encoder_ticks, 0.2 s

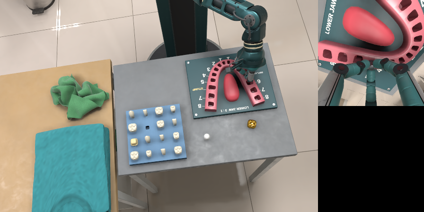R joints -53 1 92 -32 -68 -125, 333 244 63, 0 0 -100, -100 -6 0, 9, tips 0 -12 152, 12 7 152, -11 7 152. Torso joints 824. Base. Camera 868 64 1110, -36 -13 -92, -3 99 -12
1448,2054,3096,1685,1280,631,9,0,-12,152,12,7,152,-11,7,152,824,0,0,2048

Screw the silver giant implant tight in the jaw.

1418,2114,3024,1605,1088,917,0,0,0,145,-5,-2,142,5,-2,141,824,0,0,2048
